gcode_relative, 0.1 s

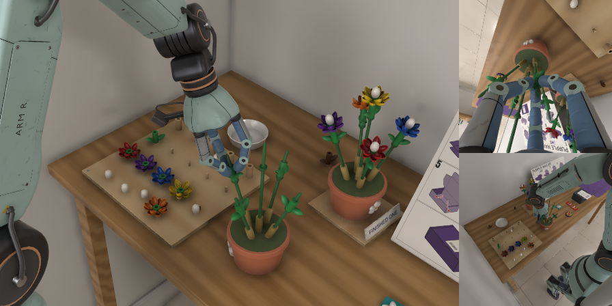R 399 1 975, 9 -35 -93, 99 14 4, 9, tips 0 -11 146, 13 7 146, -11 7 147. Base. Camera -164 -546 1658, 55 54 -64, 71 -71 2

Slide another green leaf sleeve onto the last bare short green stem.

G91 G1 X0.0 Y0.0 Z0.0 A0.0 B0.0 C0.0 S17.7
M100 (thumb) 0.0 -2.8 -0.8
M100 (index) 1.5 1.1 -0.9
M100 (middle) -1.6 1.3 -0.8
